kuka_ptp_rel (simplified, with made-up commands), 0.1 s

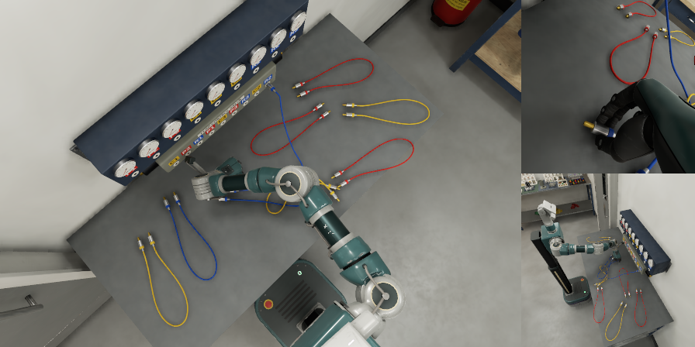R joints 83 13 -121 60 -108 87 -31, 631 -154 15, 11 -3 -99, -4 -100 3, 11, tips 14 31 124, 24 56 125, 7 58 125, -10 40 65, -21 39 59. Torso joints 768. Base. Camera 320 -23 1322, 16 -15 -97, -69 -73 0

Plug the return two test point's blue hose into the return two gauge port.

PTP_REL {A1 0.13, A2 -0.04, A3 0.05, A4 0.09, A5 0.06, A6 0.15, A7 0.02}
GRIP(0.0)
SET_ring({ring_x 0.0, ring_y 0.0, ring_z -1.0})
SET_little({little_x 0.4, little_y 0.0, little_z -1.1})
